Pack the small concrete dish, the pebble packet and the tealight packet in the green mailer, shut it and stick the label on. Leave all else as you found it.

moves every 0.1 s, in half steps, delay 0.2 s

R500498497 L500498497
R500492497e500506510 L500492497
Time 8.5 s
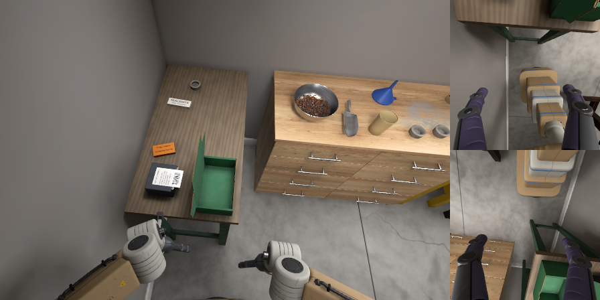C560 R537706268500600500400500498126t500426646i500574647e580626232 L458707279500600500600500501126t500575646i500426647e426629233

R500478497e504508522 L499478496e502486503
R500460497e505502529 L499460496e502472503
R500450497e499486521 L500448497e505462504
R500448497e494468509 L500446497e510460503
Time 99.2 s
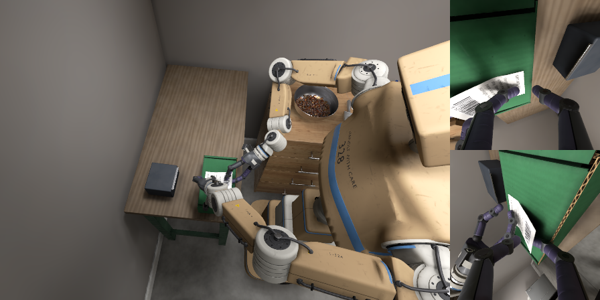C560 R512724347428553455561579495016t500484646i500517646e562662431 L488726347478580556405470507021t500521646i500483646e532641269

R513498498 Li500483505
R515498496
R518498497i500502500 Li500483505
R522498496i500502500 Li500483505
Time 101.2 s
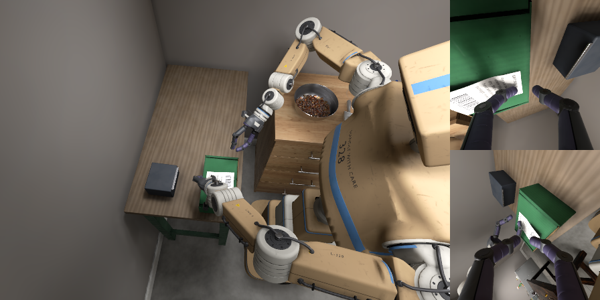C560 R518710376443558442566575509015t500484646i500515646e584640457 L488726347479580556405470507025t500521646i500479647e532641269

L501518494
L512516493498500504500
L527512492
L541510491
L554506492
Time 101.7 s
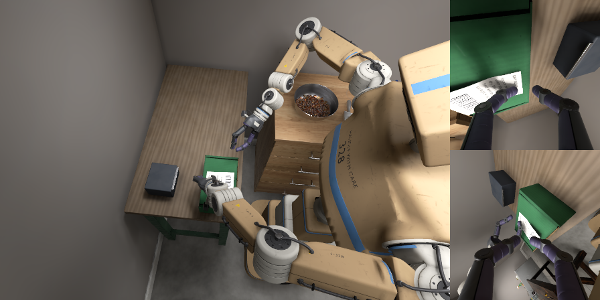C560 R518710376443558442566575509015t500484646i500515646e584640457 L489726347478580556405469507021t500521646i500483647e532640268

L561504491i500479505
L561504491i500479504
L557506492i500479504
L555508493i500478503
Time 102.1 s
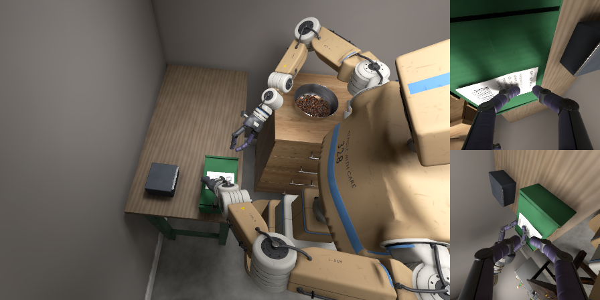C560 R518710375443558442566575509015t500484646i500515646e585640457 L499726347477580555405468506020t500521646i500484647e531638263

L548508494i500479503e500498503
L540506493
L528498494
L518488494
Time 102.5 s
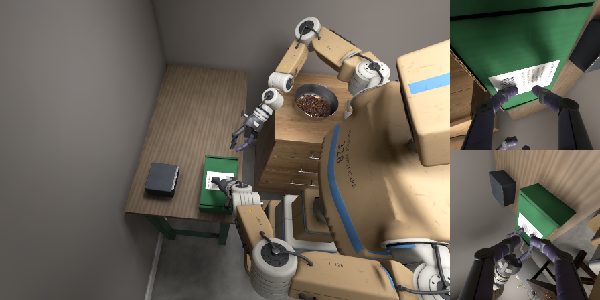C560 R518710376443558442566575509015t500484646i500515646e585640457 L508726346477580555405468506024t500521646i500480647e530637262

L509474496i500484502
L505464496i500491501
L502468499i500507499
Li500515497
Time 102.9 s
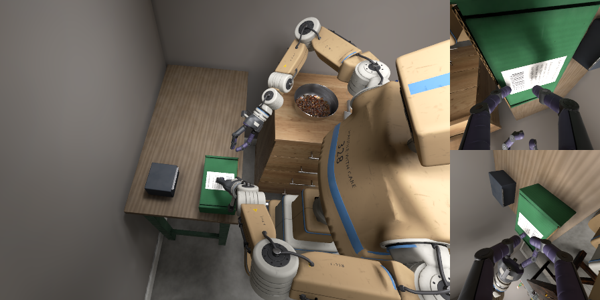C560 R518710376443558442566575509015t500484646i500515646e585640457 L510723346477580555405469507040t500521646i500464650e530634261

Li500515497
Li500510498
Li500505499
hold
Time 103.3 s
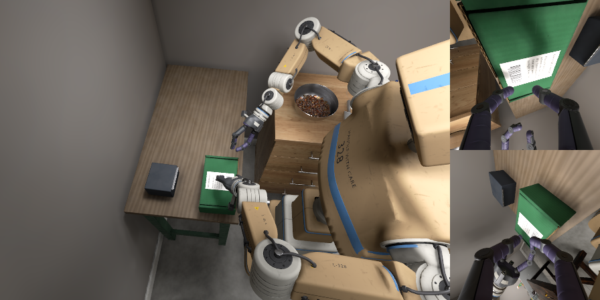C560 R518710376443558442566575509015t500484646i500515646e585640457 L510720346477580555405469507026t500521646i500478647e530633260

R501490502t500488500i500512500 L502486493t500512500i500489500
R500474507t500476500i500523500 L502464483t500524500i500477500
R499462518t500467499i500534500 L500442470t500533500i500466500
R496458528t500463499i500538500 L499430453t500537499i500462499
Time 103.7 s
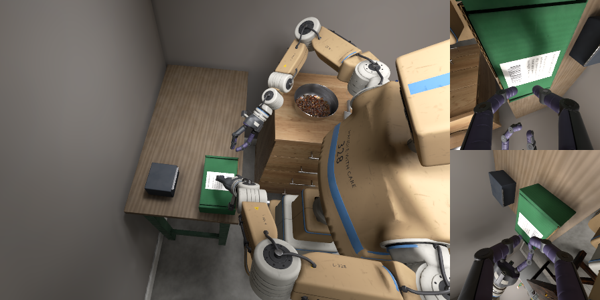C560 R518708377443558442566575509035t500473647i500525647e586639458 L510717345477580555405469507045t500532647i500470647e530630259

R495460536t500463499i500535500 L497428437t500531499i500470500
R493466543t500476500i500526499 L496438425t500520499i500479499e508448428
R493474543i500515499 L495452424t500508500
R493480540t500497499 L495464428t500502500
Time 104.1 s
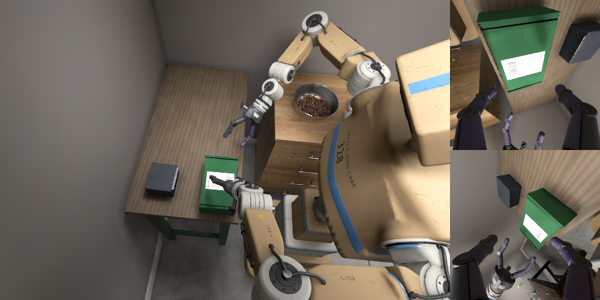C560 R517701383443557442566575509116t500432647i500564648e593635461 L509705335477580555405468507120t500570646i500433648e530619246

R494486535t500499500 L497476440
R495488529 L498484448
R497492520 L501490464
L499494483
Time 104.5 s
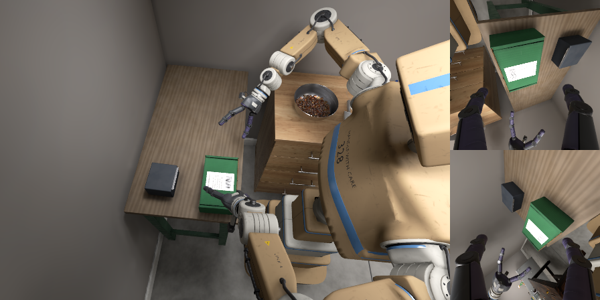C560 R515698391443558442566575509126t500425646i500574647e597633462 L508699321477580555405469507126t500575646i500426647e533615233

hold
hold
hold
hold
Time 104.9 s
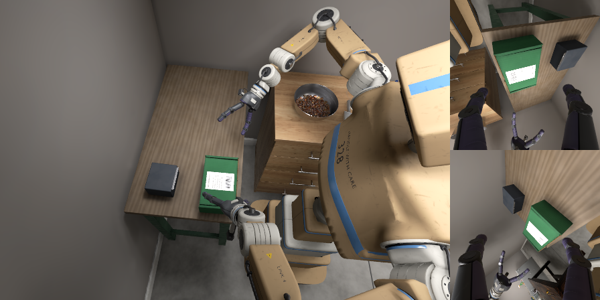C560 R514697393443558442566575509126t500425646i500574647e598633462 L508698318477580555405469507126t500575646i500426647e534615231

hold
hold
L502498496
hold
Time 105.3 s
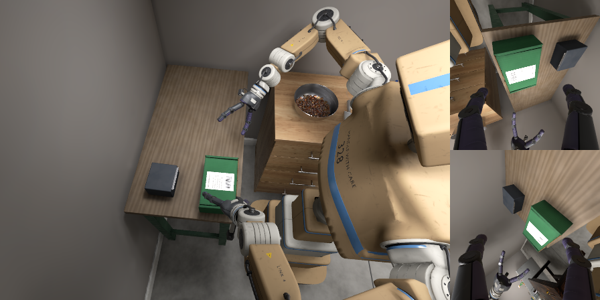C560 R514697393443558442566575509126t500425646i500574647e598633462 L508698318477580555405469507126t500575646i500426647e534615231

hold
L503498498
hold
hold
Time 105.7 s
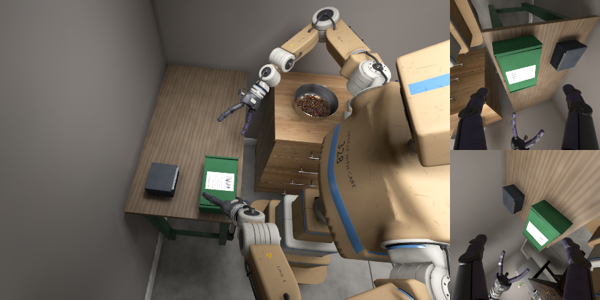C560 R514697393443558442566575509126t500425646i500574647e598633462 L508698318478580555405469507126t500575646i500426647e534615231

done
